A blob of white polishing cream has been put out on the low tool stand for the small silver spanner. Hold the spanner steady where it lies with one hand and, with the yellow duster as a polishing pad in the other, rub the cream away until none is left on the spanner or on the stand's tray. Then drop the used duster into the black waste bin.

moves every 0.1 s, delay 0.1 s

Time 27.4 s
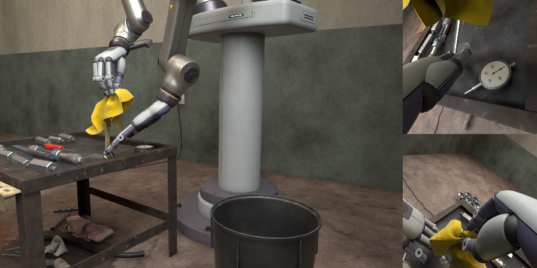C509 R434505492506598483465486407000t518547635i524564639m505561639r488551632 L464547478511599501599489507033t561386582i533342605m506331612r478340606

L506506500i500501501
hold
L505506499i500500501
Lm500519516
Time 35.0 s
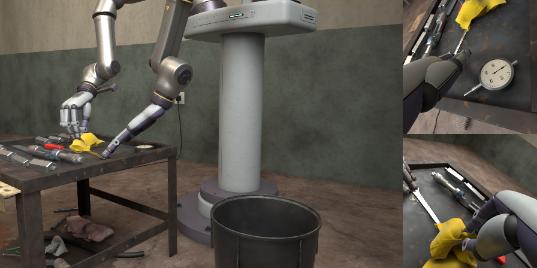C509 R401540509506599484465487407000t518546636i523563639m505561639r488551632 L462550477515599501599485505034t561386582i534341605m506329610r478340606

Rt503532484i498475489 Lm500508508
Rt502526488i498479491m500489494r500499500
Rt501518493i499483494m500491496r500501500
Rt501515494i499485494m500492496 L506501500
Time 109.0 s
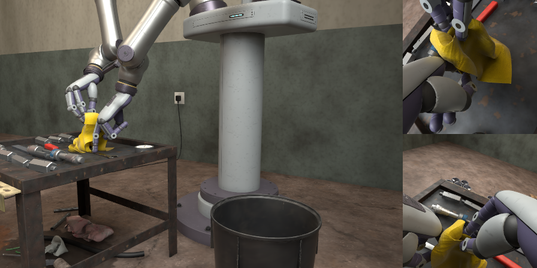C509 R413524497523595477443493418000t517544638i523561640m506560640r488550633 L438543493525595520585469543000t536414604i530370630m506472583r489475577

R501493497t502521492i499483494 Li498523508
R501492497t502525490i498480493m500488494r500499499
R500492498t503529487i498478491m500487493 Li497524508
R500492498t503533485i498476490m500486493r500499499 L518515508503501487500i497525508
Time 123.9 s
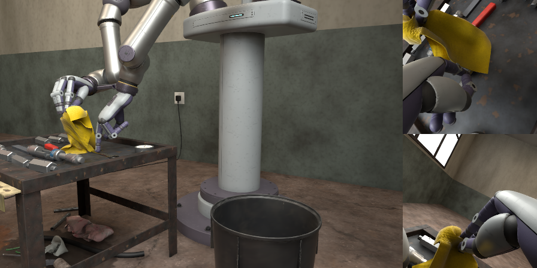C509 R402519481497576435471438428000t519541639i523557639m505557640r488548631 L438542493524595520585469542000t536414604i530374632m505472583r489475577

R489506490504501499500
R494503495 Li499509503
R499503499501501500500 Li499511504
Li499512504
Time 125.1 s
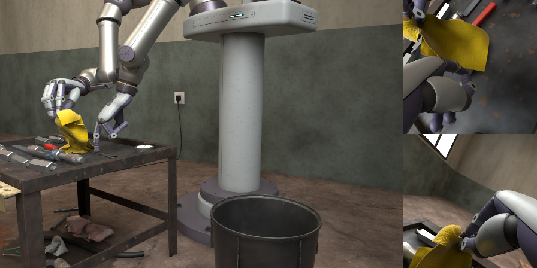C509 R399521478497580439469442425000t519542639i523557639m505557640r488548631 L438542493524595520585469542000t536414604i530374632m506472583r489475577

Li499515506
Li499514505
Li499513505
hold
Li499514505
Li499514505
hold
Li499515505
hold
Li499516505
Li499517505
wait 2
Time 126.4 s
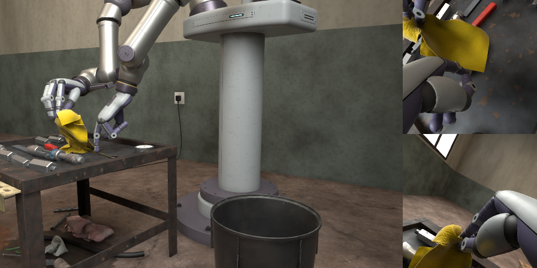C509 R399521478497580439469442425000t519542639i523557639m505557640r488548631 L438542493525595520585469542000t536414604i530375632m506472583r489475577

Li498518506
Li499517506
Li498518506
hold
hold
Li498519507
hold
Li498519507
Li498519506
hold
hold
Li498519506
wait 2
R497501497
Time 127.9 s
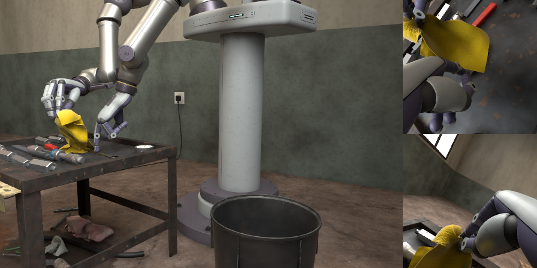C509 R399521478497580439469442425000t519542639i523557639m506557640r488548631 L438542493524595520585469542000t536414604i529375633m506472583r489475577

R495502493 Li498520506
R494502492
R493502493
R492501493
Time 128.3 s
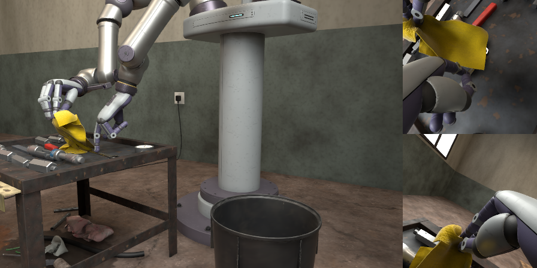C509 R397522476497580440469442425000t519541639i523557639m505557640r488548631 L438542493524595520585469542000t536414604i529376633m505472583r489475577

R492501492
R493503492
R493503493
R494501495 L519516508
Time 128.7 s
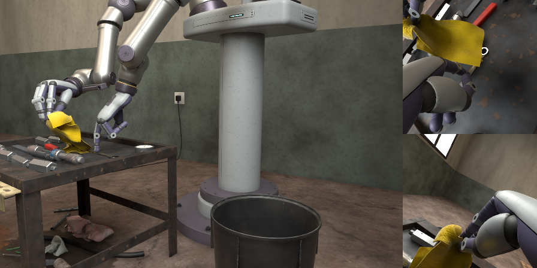C509 R394523473498580440469442424000t519541639i523557639m506556640r488548631 L438542493524595520585469542000t536414604i529376633m505472583r489475577

hold
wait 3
Li498520506
hold
R496499498500500500500
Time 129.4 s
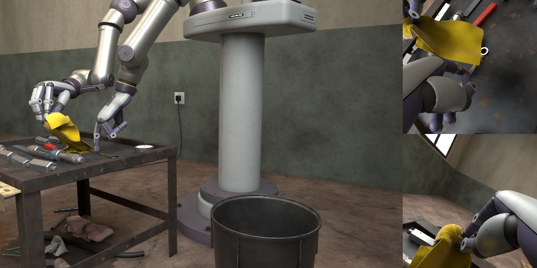C509 R394523472498580440469443424000t519541639i523557639m505555639r488548631 L438542493525595520585469542000t536414604i529376633m505472583r489475577

R495499496 Li498521505
R493498494501500500500
R493498493502500499500
R493498493502501499500m500495497 Li498522506
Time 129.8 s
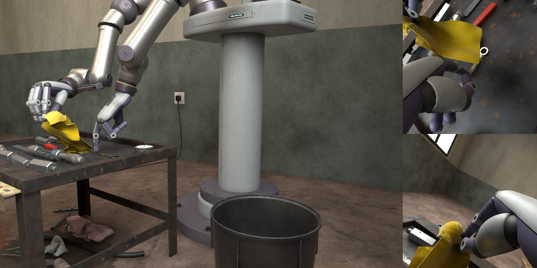C509 R392524471499582443468446422000t520541639i523557639m505544633r488548631 L438542493525595520585469542000t536414604i529375632m506472583r489475577

R493498493502501500500 L519516508
R493498493501500500500
R493498493501500500500
R494498494
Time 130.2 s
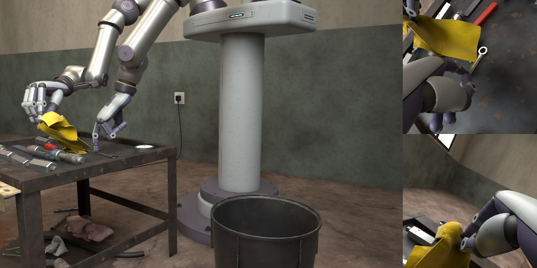C509 R389522468500584445468448421000t519544638i523558639m505544633r488548631 L438542493525595520585469542000t536414604i529377632m505472583r489475577

R500504500501501499500 L519516507i498521506
R500506500t503540480 L519516507i498521506
Rt501533485i498478491m500501501r500501501
R501504501t500525490i499483493m500503502r500502501 Li498520506
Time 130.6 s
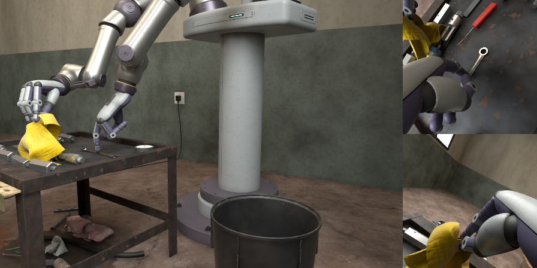C509 R389524467500584446467449421000t519544638i523558639m506544633r488548632 L438542493525595520585469542000t536414604i529379634m505472583r489475577

Rt500522492i499485494m500504502r500502501 L519516507
Li498518506
Li499516505
L519516508i499515505
Li499516505
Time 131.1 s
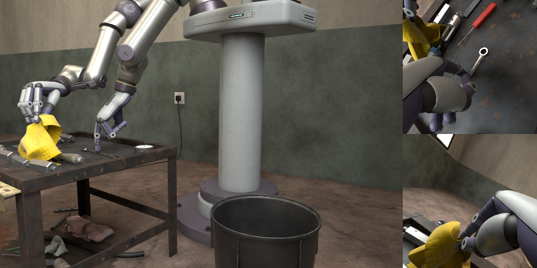C509 R389524468500584446467449421000t519544638i523558639m505546634r488550632 L438542493525595520585469542000t536414604i529379634m505472583r489475577

L518516507
Li499514504
R500495500 Li499513504
R500485500
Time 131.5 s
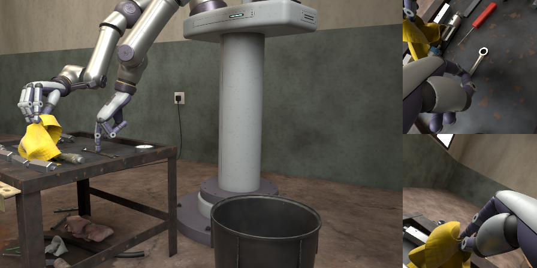C509 R389523468500584446467449421000t519544638i523558639m506546634r488550632 L438542493525595520585469542000t536414604i529379634m506472583r489475577

R500474501t500524491i499484494m500501501 Li499514504
R502466502501500500500
R503462502505501499500t501528489i498482493m500500501 Li499513504
R505462503510501497500t501531487i498480492m500499500r500499500
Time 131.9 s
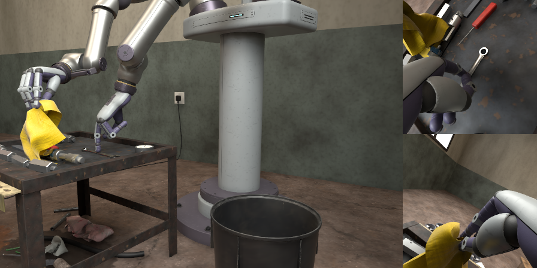C509 R390510469499585448466451420000t519544638i523558639m505546634r488550632 L438542493525595520585469542000t536414604i529379634m505472583r489475577

R507466503514501495500t502535484i498477490m500498499r500499499
R507471503515502495500t502538482i498475489 Li499512503
R507476502513502495500t503541479i498473487m500497498r500499499
R506482502511501496500 Li499511503
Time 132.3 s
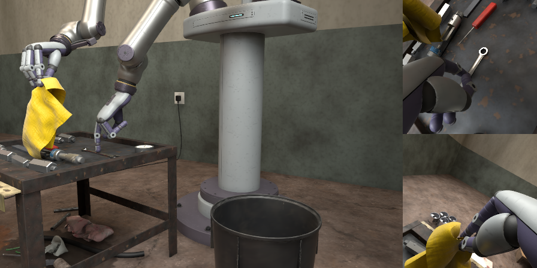C509 R393497471504594465461469413000t519544638i523559639m506544633r488549631 L438542493525595520585469542000t536414604i529378634m506472583r489475577

R504487502508501497500t502538481i498474488m500499499 Li499510503
Rt502534484i498476490 Li499511503
Rt501527488i498480492m500502501r500501501
Rt500521492i499484494m500503502r500502501 Li499512504
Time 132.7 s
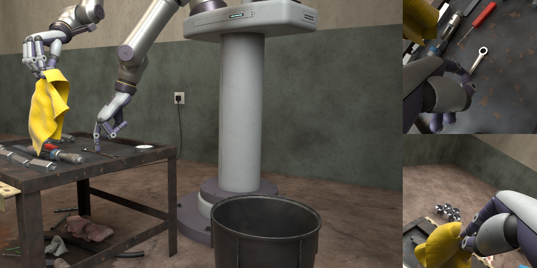C509 R394494472506596471459476412000t518545638i523559639m506545633r488548632 L438542493525595520585468542000t536414604i529378633m505472583r489475577

hold
hold
hold
R499500499
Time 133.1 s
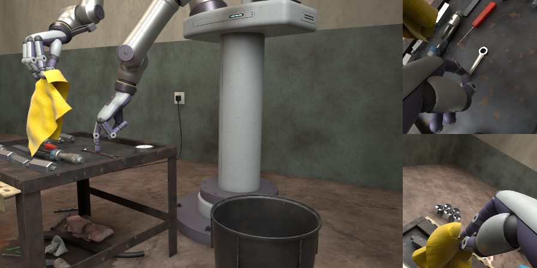C509 R394494472506596471459476412000t518545638i523559639m505546634r488550632 L438542493525595520585468542000t536414604i529378633m505472583r489475577

hold
Li499512505
hold
Li499510504
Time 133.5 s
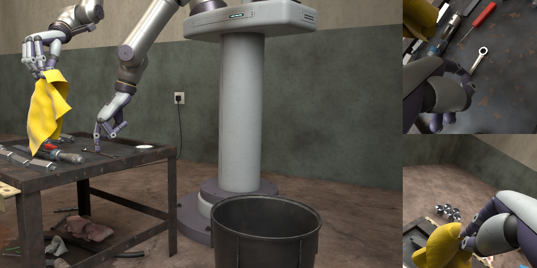C509 R394494471506596471459476412000t518545638i523559639m505546634r488550632 L438542493525595520585469542000t536414604i529378634m505472583r489475577

Li500508503
hold
Li500507503
R499501500 L516514505502501489500
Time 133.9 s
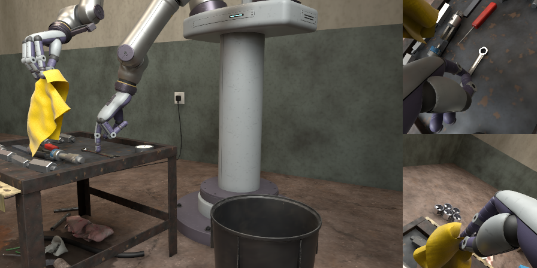C509 R394494471506596471459476412000t518545638i523559639m506546634r488550632 L438542493525595520585469542000t536414604i529378634m506472583r489475577

L513512504501501490500
L511511504500500491500i499509503
L510510504500499493500i499510503
L510509502500500494500i500509503
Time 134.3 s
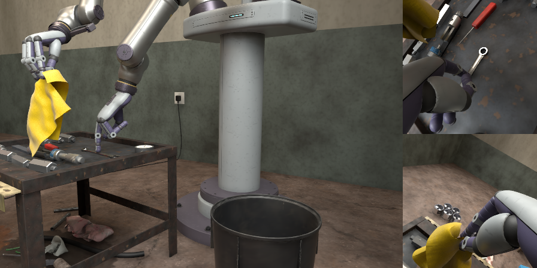C509 R394494471506596471459476412000t518545638i523559639m506546634r488550632 L438542493524595518586470542000t536414604i529379634m505472583r489475577

L509507500500500494500i500506502
L508507498500499495500
L507506496
L506505494
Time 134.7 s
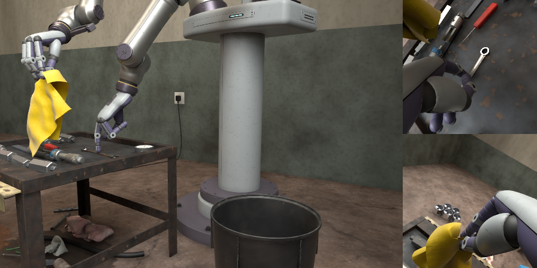C509 R394494471506596471459476412000t518545638i523559639m506546634r488550632 L438542491523596517586472542000t536414604i529382635m506472583r489475577

L505505493501499495500i500503501
L505506492i501499499
L503505493i501497499
L504504495i501498499
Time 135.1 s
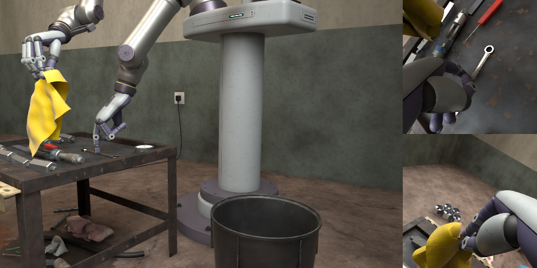C509 R394494471506596471459476412000t518545638i523559639m506546634r488550632 L438543488525595517586470542000t536414604i529382635m506472583r489475577

Li501497499
L502502501i501497499
Li501497499
Li501496498
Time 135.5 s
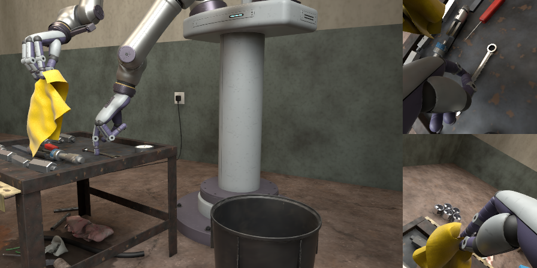C509 R394494471506596471459476412000t518545638i523559639m506546634r488550632 L438543487526595518585469543000t536414604i529379634m506472583r489475577

Li501495498
L501499500i501495498
L501493500i501495498
L501486503i501498499
L503482514i500501500
L505485524i500502501
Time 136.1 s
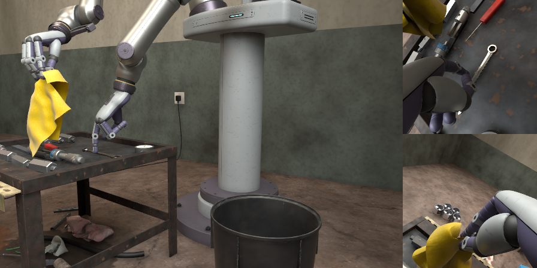C509 R394494471506596471459476412000t518545638i523559639m505546634r488550632 L439540488527595518585468543000t536414604i530374632m505472583r489475577

L507494528
L506502523
L503502512
hold
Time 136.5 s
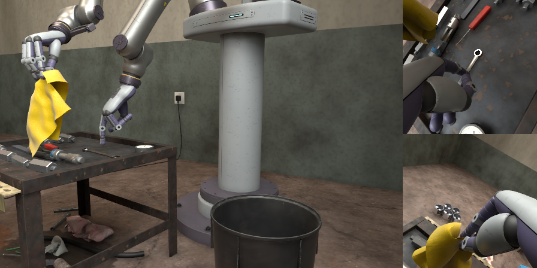C509 R394494471506596471459476412000t518545638i523559639m505546634r488550632 L441538499527595518585468543000t536414604i529376633m505472583r489475577

L500500500
hold
L500502500
L500507501
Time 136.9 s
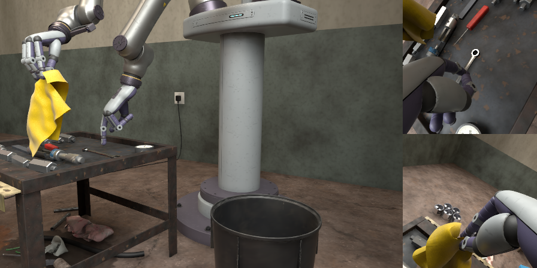C509 R394494471506596471459476412000t518545638i523559639m506546634r488550632 L441538499527595518584468543000t536414604i529376633m506472583r489475577

L500511501500501500500
L499512500
L497509497
L496505494
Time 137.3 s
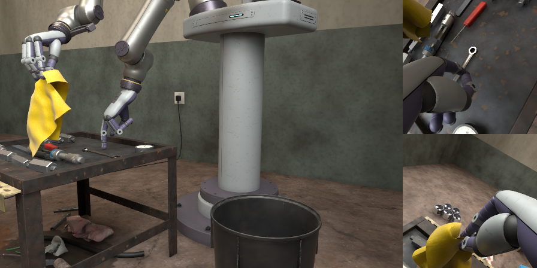C509 R394494471506596471459476412000t518545638i523559639m506546634r488550632 L441542499528594518585467542000t536414604i529376633m506472583r489475577

L494501491
L493500491
L493500491
L493500491
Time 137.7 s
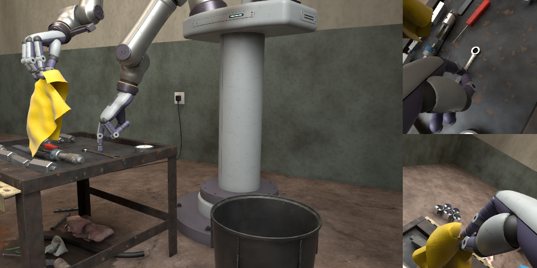C509 R394494471506596471459476412000t518545638i523559639m505546634r488550632 L438543495528594518585467542000t536414604i529376633m505472583r489475577

L495499493
L498498497
L501493502
L504484506
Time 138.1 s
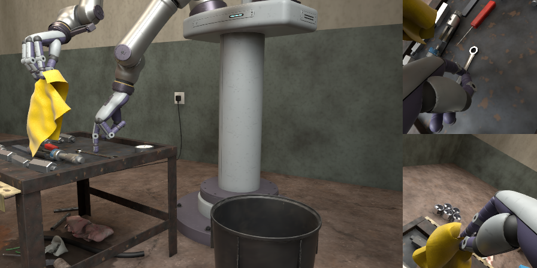C509 R394494471506596471459476412000t518545638i523559639m506546634r488550632 L437542493528595518585467542000t536414604i529376633m506472583r489475577

L507474506
L512466504
L513469501
L508483500500500499500
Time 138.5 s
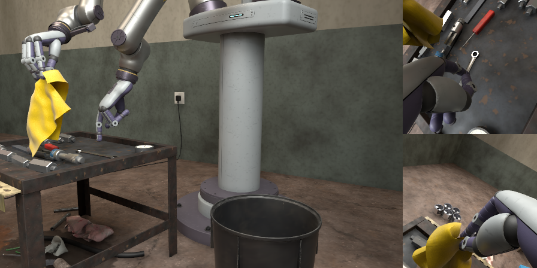C509 R394494471506596471459476412000t518545638i523559639m506546634r488550632 L440530495527595517585468542000t536414604i529376633m505472583r489475577

hold
hold
L500500500
R502498500 L502494500
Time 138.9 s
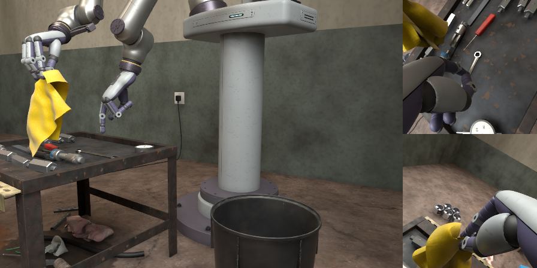C509 R394494471506596471459476412000t518545638i523559639m506546634r488550632 L442528495528595517585468542000t536414604i529376633m505472583r489475577

R506493499500499500500 L505481498499499500500
R512487497500498500500 L509467496499498501500
R520483496500497500500 L514458493499497501500
R528482494500496499500 L520456488499496500500
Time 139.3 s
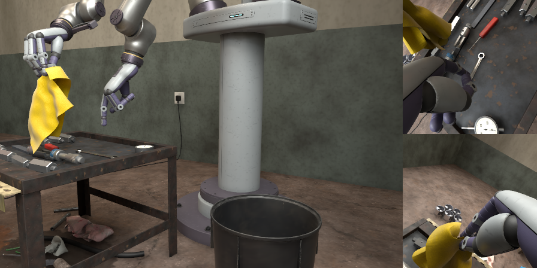C509 R398490470507596471461476411000t518545638i523559639m505546634r488550632 L445518494526595517584469544000t536414604i529376633m506472583r489475577

R535483490500495499500 L528460481498495500500
R538488488500495499500 L534468476498494501500
R540494487500495499500 L537473472497494501500
R541497486499495499500 L538476469497493501500
